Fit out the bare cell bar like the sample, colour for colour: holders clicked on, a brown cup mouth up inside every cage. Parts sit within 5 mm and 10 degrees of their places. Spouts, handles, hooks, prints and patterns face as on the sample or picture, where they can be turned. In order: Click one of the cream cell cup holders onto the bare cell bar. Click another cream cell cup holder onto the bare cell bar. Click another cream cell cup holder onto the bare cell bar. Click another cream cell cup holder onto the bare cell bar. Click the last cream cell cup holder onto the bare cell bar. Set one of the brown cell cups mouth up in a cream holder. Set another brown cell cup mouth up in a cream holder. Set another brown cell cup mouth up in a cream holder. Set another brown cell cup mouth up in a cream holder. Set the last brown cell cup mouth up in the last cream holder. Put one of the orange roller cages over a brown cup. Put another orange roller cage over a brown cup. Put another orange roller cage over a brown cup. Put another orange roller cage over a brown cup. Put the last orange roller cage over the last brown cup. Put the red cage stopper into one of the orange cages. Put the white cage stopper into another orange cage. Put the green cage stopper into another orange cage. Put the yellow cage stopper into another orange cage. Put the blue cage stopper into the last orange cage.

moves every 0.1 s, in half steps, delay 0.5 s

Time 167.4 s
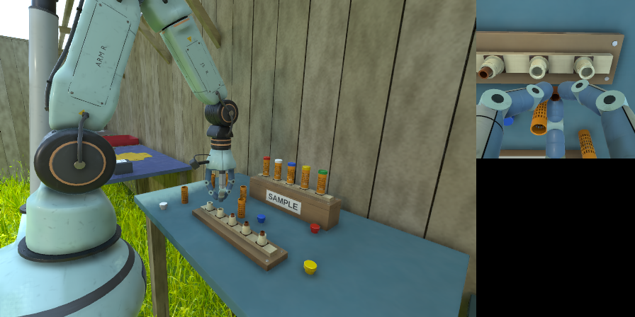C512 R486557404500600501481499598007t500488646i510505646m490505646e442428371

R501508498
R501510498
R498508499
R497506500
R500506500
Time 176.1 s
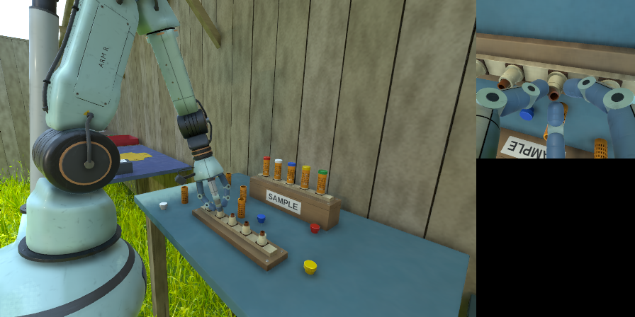C512 R485562401531595490484515597016t500485647i515508647m486508647e440428374

Rt500506498i494497496m507497496
Rt500509496i490495493m511494493
Ri492495495m510495494
Rt500507497
Rt500506497
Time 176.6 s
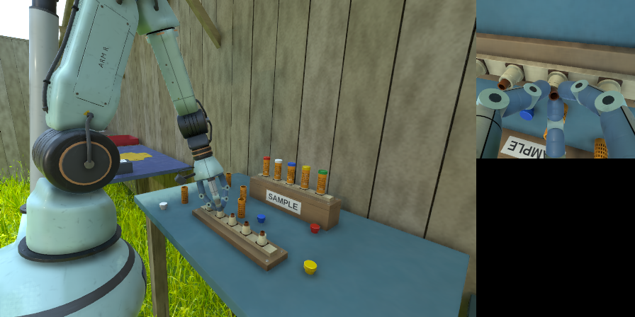C512 R485562401531595490484515597009t500485647i510505647m490505648e440428374

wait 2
R502498497503500510500
R506496495506500522500
R509496494509502529500t500507497i491495495m510493494
R509496494509502531500t500507496i489493493m511492493
R509496494509500531500t500508496i488492492m512491492
R508498496507500528500
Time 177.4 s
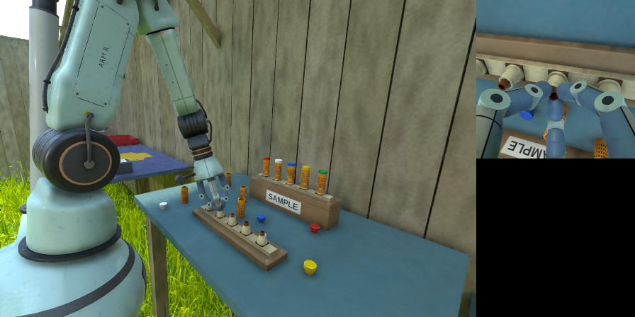C512 R486562401531595490484515597006t500487646i509505646m491505647e440428374

R507498498506500522500t500507497
R505498496505500516500m511490492
hold
hold
R501500498
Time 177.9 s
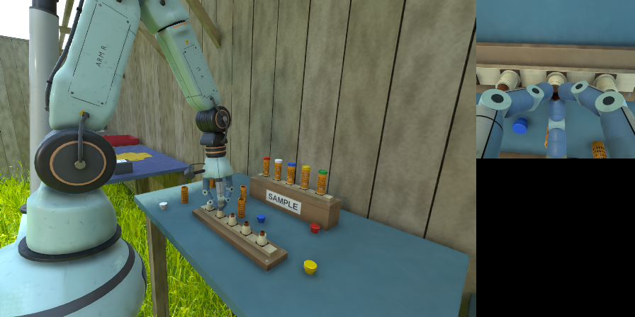C512 R487562400506600498482503598006t500488645i509506646m492506647e443428372

hold
Rt500509495i487491491m513490491
R501502498t500511494i484489489m516489489
R501504498500500497500m516488488
R501506498
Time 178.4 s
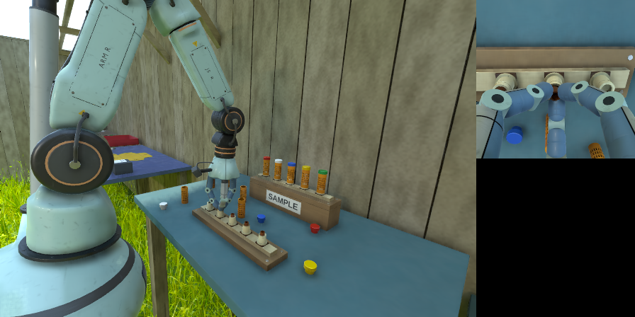C512 R487562400494600502482497598005t500488646i509506646m492506646e447429373

R500508497498500496500t500512494
hold
R501506498
R502504497
hold
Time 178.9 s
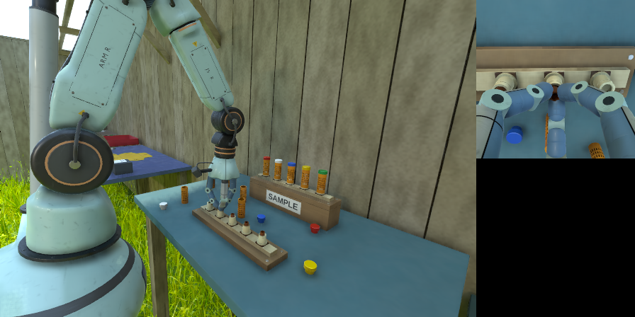C512 R487562400494600502482497598005t500488646i508506646m492506646e447429373

hold
Rt500509495i489492493m512491492
R501502498t500503499i496497498m504497498
Rt500499500i501500500m499501500
R501498498t500497500i503501500m497502500
R498486499498498496500t500495500i504502500m496502500
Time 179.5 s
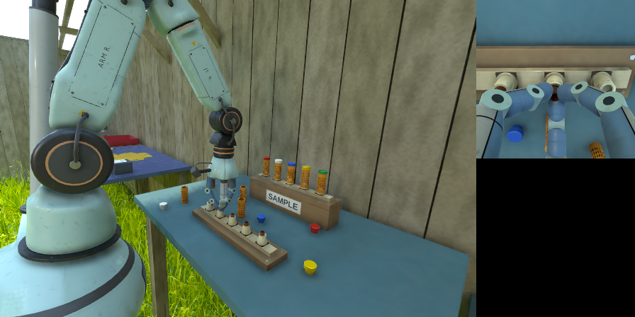C512 R487562400496600501482498598005t500488646i508506645m492506646e446429373

R498474499496498492500t500494500i507503500m492503500
R498480499498500493500t500496500m494502500
Ri504501501
hold
hold
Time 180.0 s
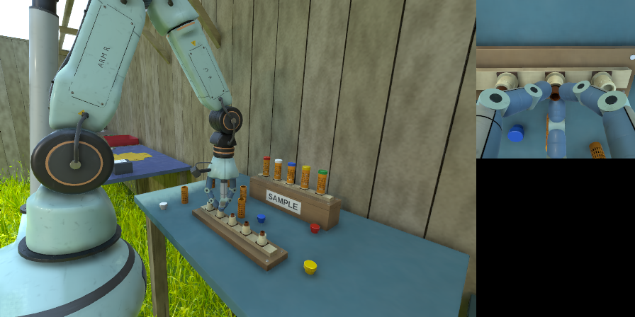C512 R487562400496600501482498598009t500486646i510507646m491507646e446429373

Rt500504501i496498500m504498500
Rt500505501
Rt500505501i496498500m504498500
Rt500506500i496498500m504498500
Rt500508499i496497500m504497500
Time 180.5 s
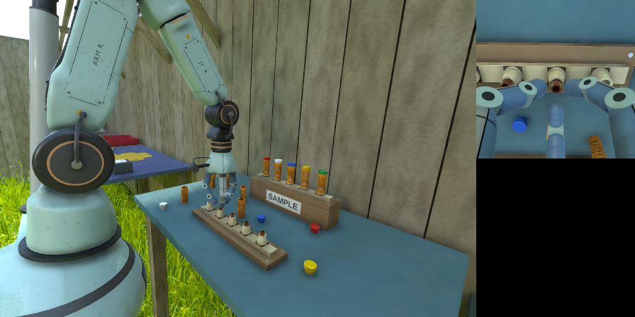C512 R487558400500600500481500598021t500481646i516510646m484509646e442428371

Ri496497500m504497500
Rt500504499i495497499m505497499
hold
Ri497498499m503498499
hold
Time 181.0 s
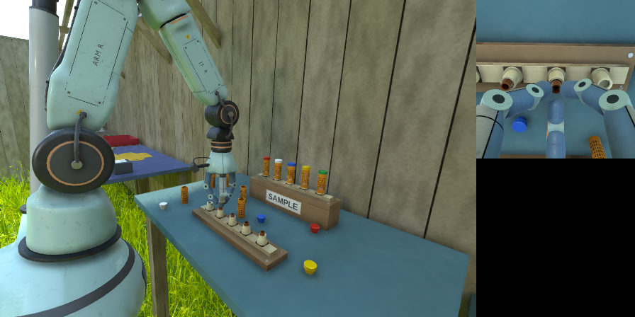C512 R487558400500600500481500598009t500488647i511507647m489507646e442428371

hold
R499500502i498499499m501499499
R499502502t500503499i496498498m504498498
hold
hold
Ri496497498
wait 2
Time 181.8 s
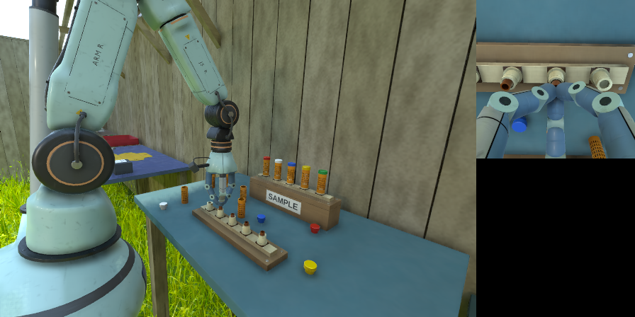C512 R487558400500600500481500598001t500493646i508504647m492504646e442428371

R498504499
R498508499
R498508499
R500508500
Rt500514492i483490488m517490489
Rt500524483i471483474m529483475
Rt500529478i465480465m534480466
Ri466480467
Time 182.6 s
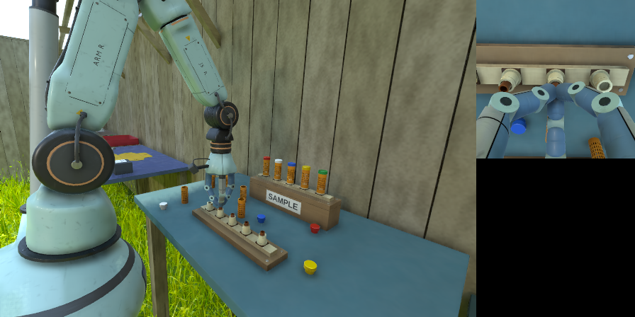C512 R487559400500600500481500598000t500493647i507504647m493504646e443428371

R500506497
R500512497t500527479
R500516497
R500518497
R498516499
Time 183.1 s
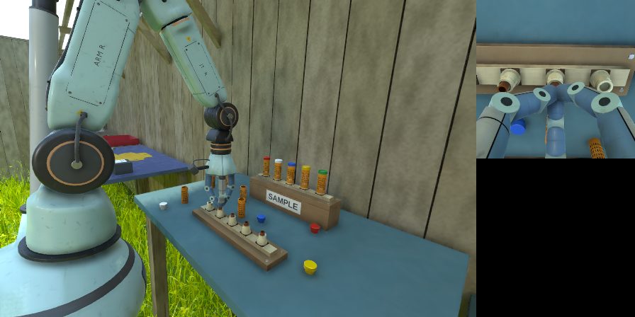C512 R487559400500600500481500598000t500495645i506504646m494504646e443428371

hold
R500512500
R501488498
R501464498
R500462500i466480466
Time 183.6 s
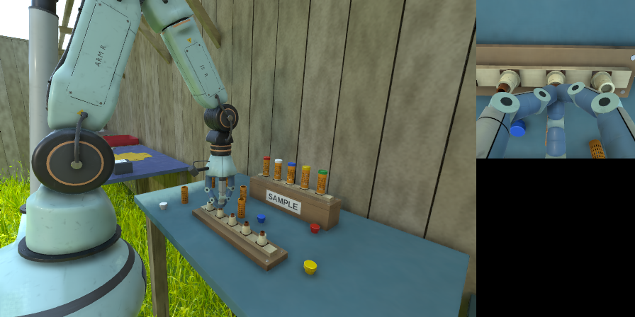C512 R487560400500600500481500598000t500495645i506504646m494504645e444428372

Rm533480468
hold
hold
hold
R501518496t500525482i469481470m531482471
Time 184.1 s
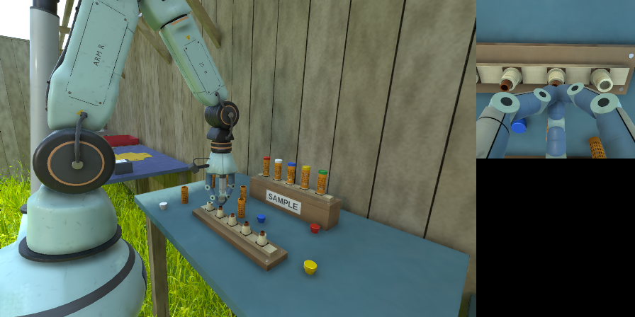C512 R487557400500600500481500598000t500495645i505504646m495504645e441427370

R502534494t500519487i475485478m525485479
R502530497t500513492i482489486m518490487
R500518500t500506496i490494493m510494493
R497516500t500500499i498500499m502500499
R497518500t500500499i499500499m500500499
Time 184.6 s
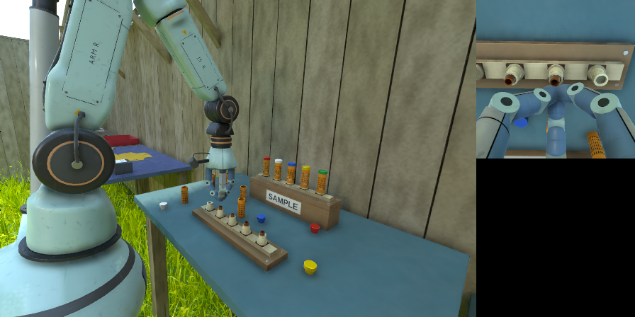C512 R487555400500600500481500598000t500495645i505504646m495504645e440427369

hold
R498512499t500500501i502502503m498502503
R498486499i503503503m497503503
R500462500i503502503
R499468502t500502500i499499501m501500501
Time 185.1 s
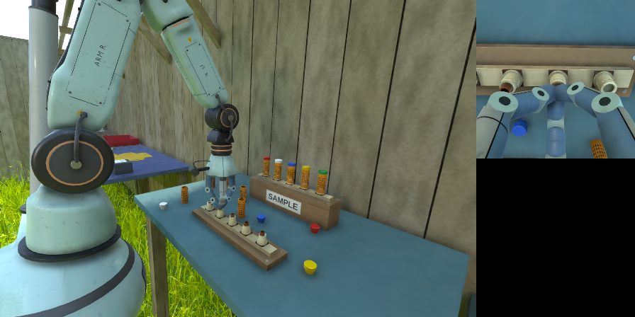C512 R487560400500600500481500598000t500493646i506503645m494503645e444428372

R500486500t500502500
Rt500503500i497498500m503498500
R502500501t500500499i499499499m501499499
R498500503t500502498i497498497m503498497
R488492516500496500500t500499499i500500498m500499498
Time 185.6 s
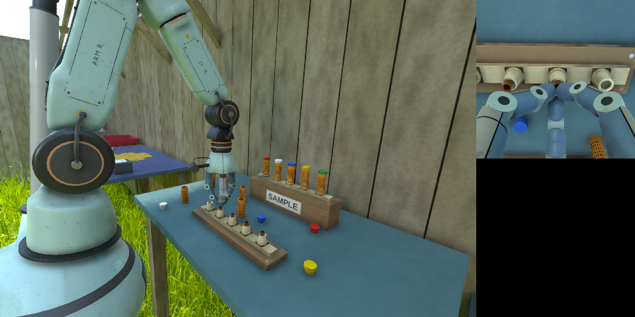C512 R487557400500600500481500598002t500492647i508505646m492506646e441427370

R477486535500490500500t500493500i506503500m494503500
R461488556500484500500t500489500i510505500m490505500
R448492574500482500500t500490501m491505501
R441496583502480501500t500494500
R440500585502478501500t500498500i502502500m498501500
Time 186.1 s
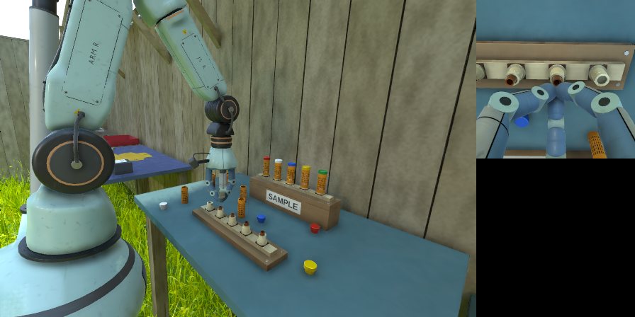C512 R487555400500600500481500598001t500492646i507504647m493505647e440427369

R442502586502478501500
R440504585502478501500
R441508583502478501500
R441516583502478501500
R447526580502478501500
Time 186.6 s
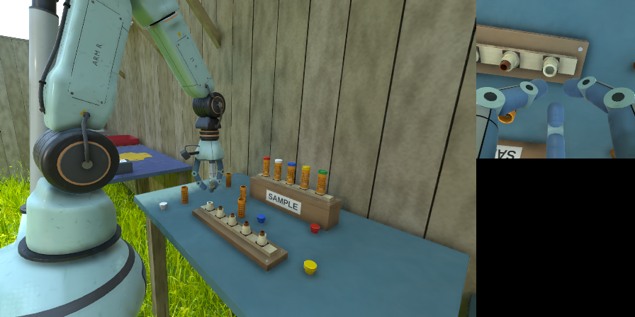C512 R475552416501600499467501594021t500481647i516509646m484509646e437427371

R454536570502480501500
R461550556502482501500
R470558540502484501500
R482554524502490501500
R493542510502494501500
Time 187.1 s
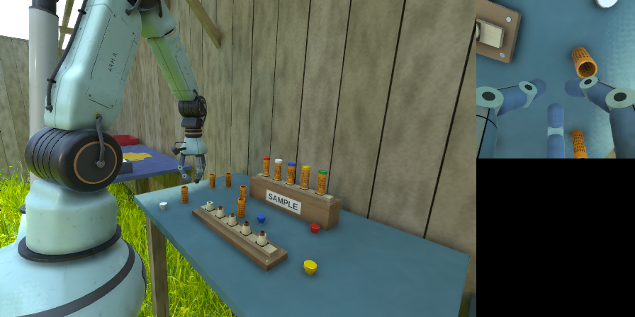C512 R459554439501600499448501585022t500481646i517510646m483509646e438430383

R499524502
R500508500
hold
hold
R500510500t500505500i497498500m503498500
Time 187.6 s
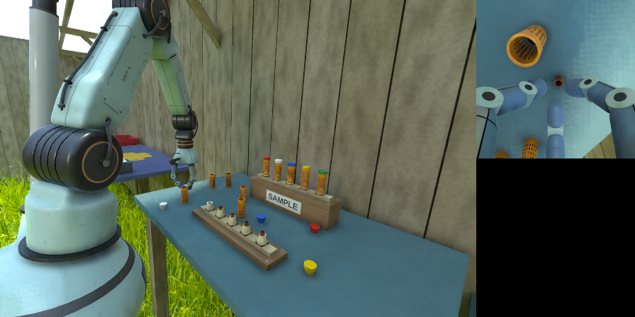C512 R450567453501600499436501576022t500481646i517510646m483509646e439438399

R499520502
R499520502t500505500i497498500m503498500
R500512500t500505500i496498500m504498500
R500506500t500505500i496498500
Rt500505500i496498500m504498500
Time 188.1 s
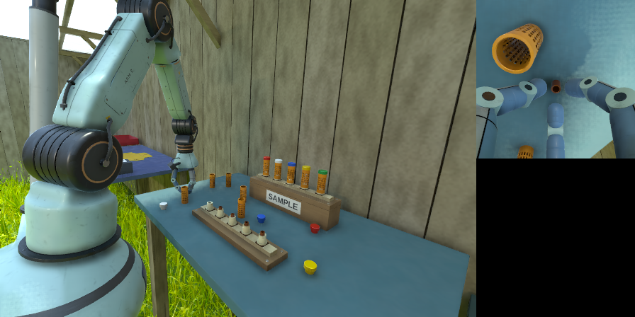C512 R449570453500600500435500576022t500481646i517510646m484509646e439439402

Rt500505500i496497500m504498500
Rt500501499i499499499m501499499
Rt500504497i495496496m505497496
hold
Rt500505498i494497497m506497497
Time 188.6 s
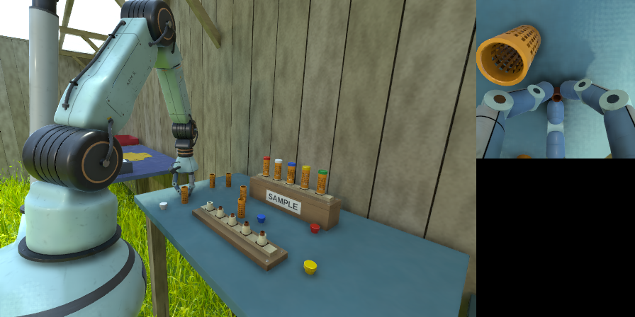C512 R449574454500600500435500576009t500489647i512507646m488507646e440441404

Ri495498498
R500496500
R501478498500502500500
R504456495500504500500
R509440487500508500500
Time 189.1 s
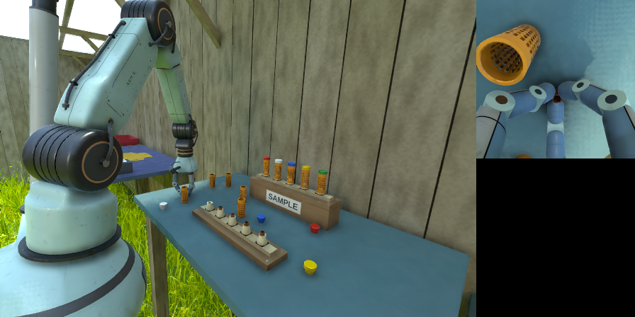C512 R449574454500600500435500576006t500491646i510506646m489506646e440441404

R514434481500512500500
R520440470500516500500
R528450458499518502500
R535464446499520502500
R540476438498520499500
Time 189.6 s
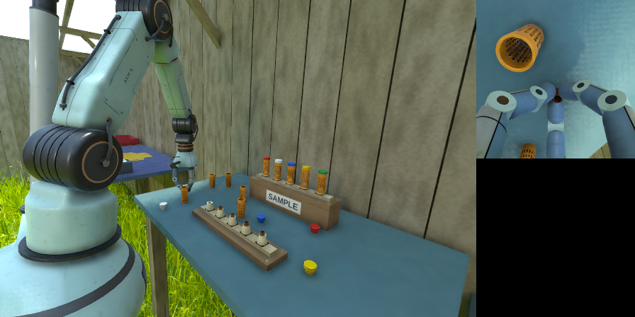C512 R450567453500600500436500577006t500491646i510506646m489507646e439438401

R545490431498522499500
R550500425498522499500
R552508419498524499500
R552512419498524499500
R548518424500524500500
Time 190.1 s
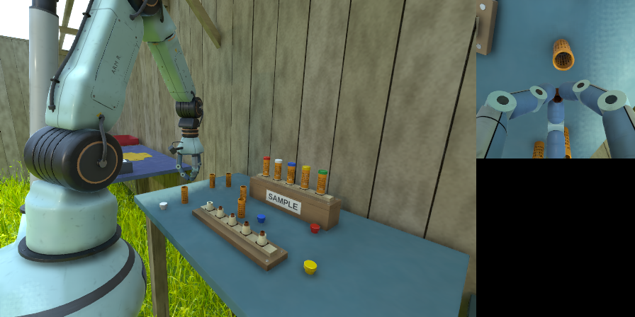C512 R457553441500600501450499587006t500491646i510506646m489507646e438430385

R544520430500522500500
R534522450498516499500
R520524470498510499500
R508516486
R502504497498502499500
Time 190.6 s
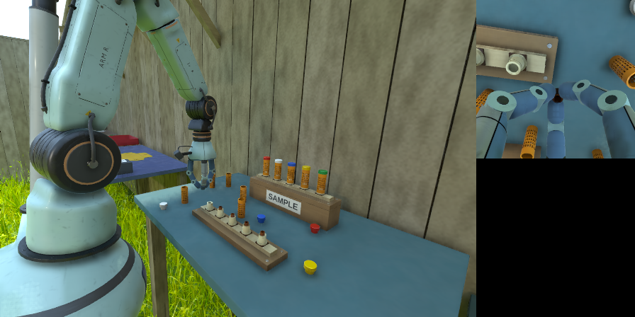C512 R471555420500600501470499596006t500491646i510506646m489507646e438427374

hold
hold
R500504500
R498508499
R498510499
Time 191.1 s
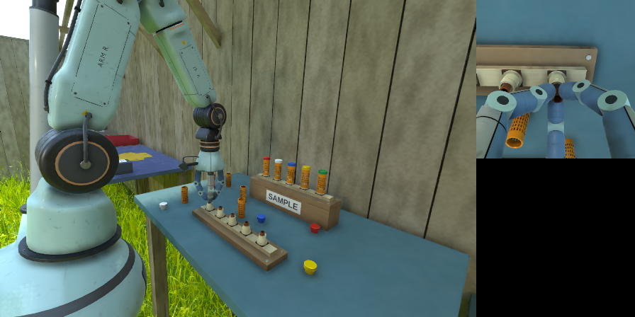C512 R478560410500600501481499598006t500491646i510506646m489507646e441428373

R500508500
R500506500
R500506500
R500506500i494498498
R500506500
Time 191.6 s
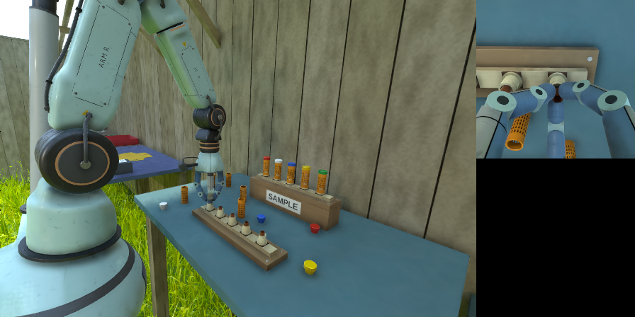C512 R477561410500600500482500598006t500491646i510506646m489507646e441428374

hold
R498504499
hold
hold
R500502500t500503499i495498498m503498499
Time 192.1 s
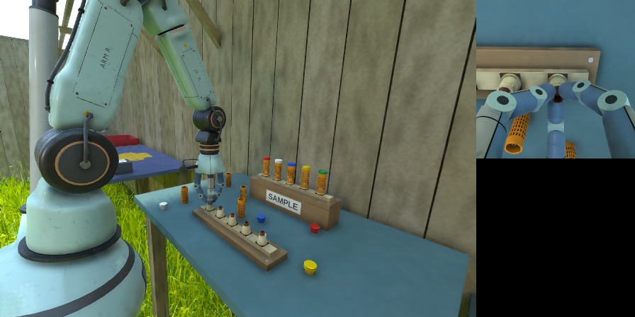C512 R478562410500600500482500598006t500491646i511507646m490506645e442429375

Rt500501500i498499500m501499500
Rt500499500i501501500m499501500
R500496500t500497500i503502500m498502500
R500484503t500495500i505503500m496503500
R501474506t500491500i506503500m494504500
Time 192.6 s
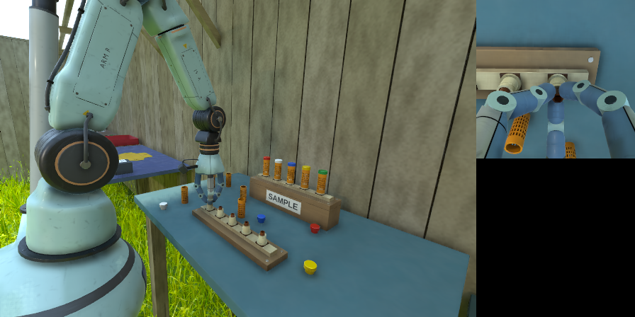C512 R478562410500600500482500598006t500491646i510507647m490506645e442429375

R499480504t500493500i504501500m496502500
Rm499500501
R500500500
hold
Rt500505500i495497500m505497500
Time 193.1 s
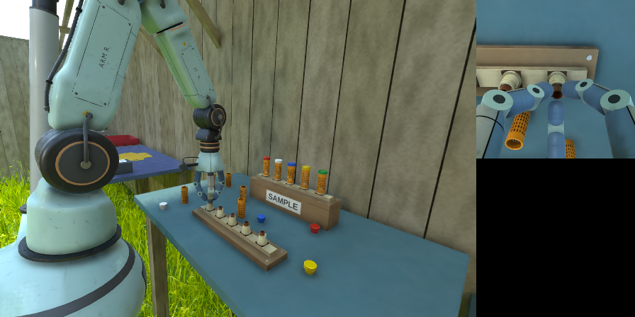C512 R478559411500600500482500598014t500487647i514509647m486509646e441428374

hold
Rt500505500i495497500m505497500
Rt500505500i495497500m505497500
Rt500505500i495497500m505497500
Rt500505500i495497500m505497500
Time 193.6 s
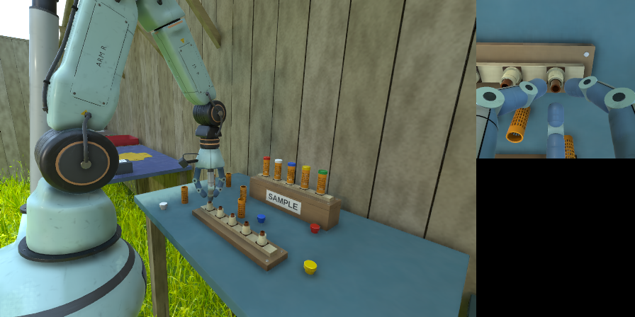C512 R478558411500600500482500598021t500481647i516510647m484509647e440428373

Rt500505500i495497500m506497500
Rt500505500i495497500
Rt500508496i489494493m511493493
R500504500t500506498i493496496m507495496
R500510500i493496496
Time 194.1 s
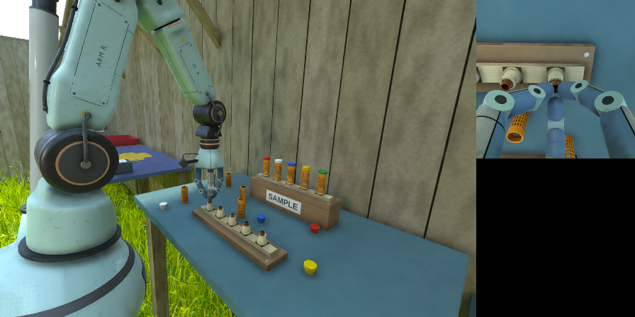C512 R477558411500600500482500598004t500490647i509505647m491505647e440428373

R500512500t500505498
R500510500m507496496
Rt500515491i480489487m520489487
R498508499t500526482i468481472m532481471
R498508499t500531476i462478461m538478461
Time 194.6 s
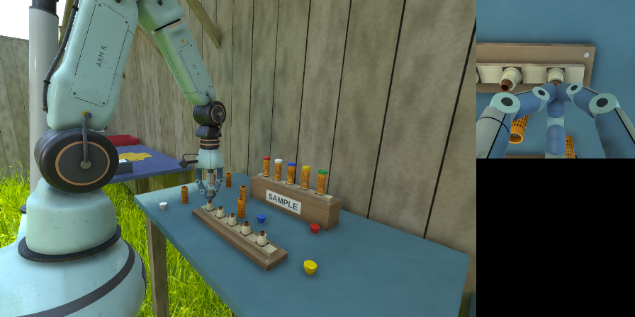C512 R477558411500600500482500598000t500493647i506504647m494504648e440428373

R498508499t500530477i463478462
R498514499
R500520497
hold
R498514499m537478462
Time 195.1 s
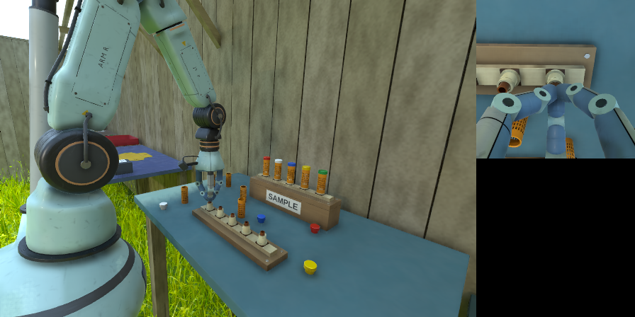C512 R477560411500600500482500598000t500495646i506504647m495504647e441428374

R498490499
R501466498
R500466500t500527480i465480466m535479466
Rt500528479i465479465m535479465
Rt500529477i464478462m536478462
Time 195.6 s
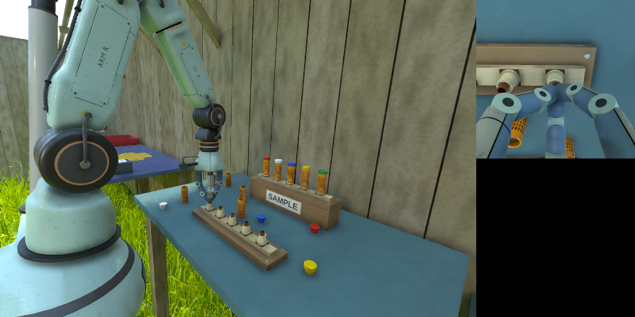C512 R477560411501600501482499598000t500495646i506503647m495503647e441428374

hold
R499498502t500529478i464479463m536478463
R489492512t500518486i474485476m526484476
R476486527t500495496i498499493m502498493
R457488545t500479500i517510499m483510499
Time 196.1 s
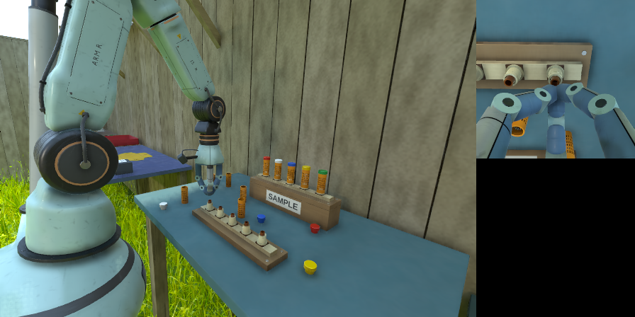C512 R477555411500600500482500598000t500495646i505503647m495504647e438427371

R440494562t500478501i519512501m481512501
R431502571t500483503i517510503m483510503
R430506572
R437510566i503501500
R445516559
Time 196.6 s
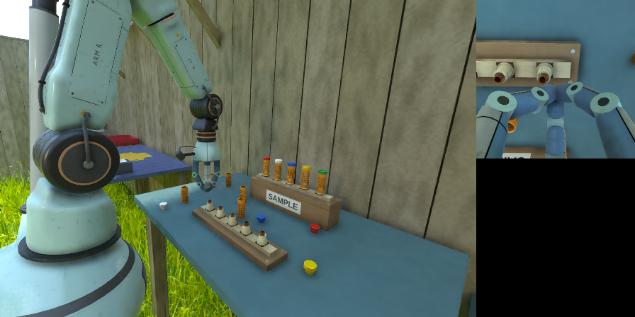C512 R474553415500600500482500598000t500492644i506503645m494503645e437426370

R459522542t500501500i499500500m501500500
R477524525m501500500
R490514510
hold
hold
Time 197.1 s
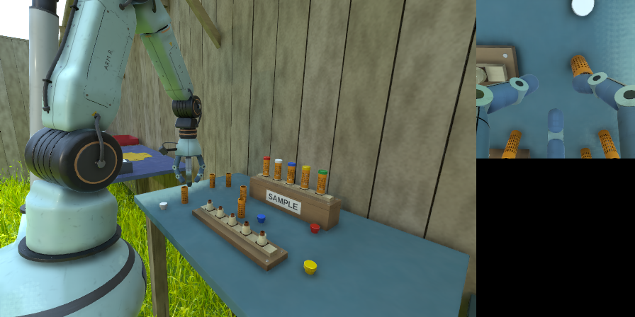C512 R456554434501600499482501598040t500472647i524514646m476514647e436428377

hold
R500516500t500505500i496497500m505497500
R500530500
R500530500t500505500i496497500m505497500
R500524500t500505500i496498500m505497500
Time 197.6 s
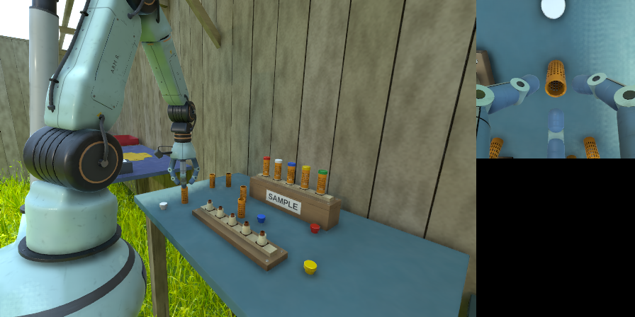C512 R451558438500600500482500598038t500473647i523514646m477514647e436430384

R500514500t500505500i496498500m505497500
Rt500505500i496498500m505497500
Rt500505500i496497500m505497500
R498500499t500503498i496498498m505497497
Rt500509495i488493493m512492492
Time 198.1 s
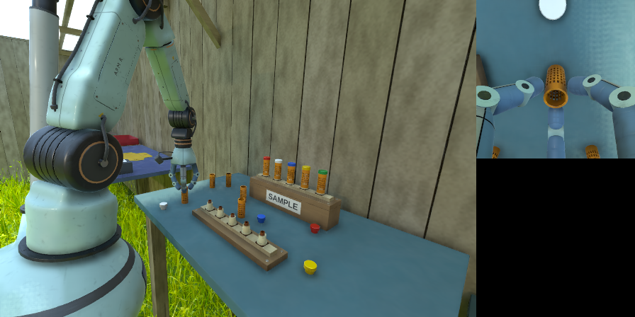C512 R451563439500600500482500598028t500478647i519511647m482511647e438432387

Rt500514492i481489488m519488487
Rt500516492i480489488m520488487
Ri481489489
R501498498
R505484496
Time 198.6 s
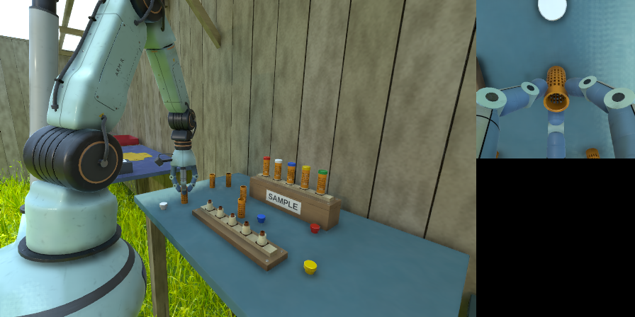C512 R451564438500600500482500598020t500482647i517510647m485509647e438432389

R513468489
R525458476
R537456460
R549458449
R558462441
R563468437
